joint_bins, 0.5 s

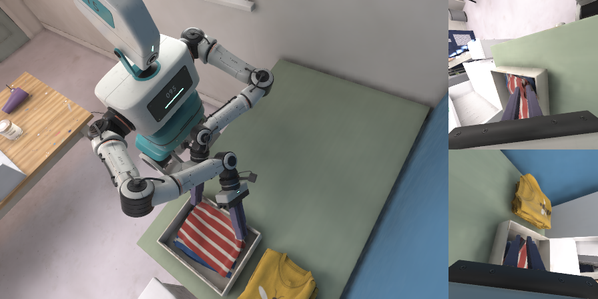R joints 102 21 -123 103 -124 94 76, 551 -231 80, 53 -57 -63, 0 -74 67, 17. L joints 74 4 -91 109 50 -56 115, 337 -224 78, 17 -66 -73, 1 74 -67, 17. Torso joints 301. Base. Camera 770 -321 1004, -43 30 -85, 80 57 -20

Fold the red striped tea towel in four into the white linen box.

138 121 142 143 145 148 135 40 143 144 139 154 145 116 133 39 128 128 128 128
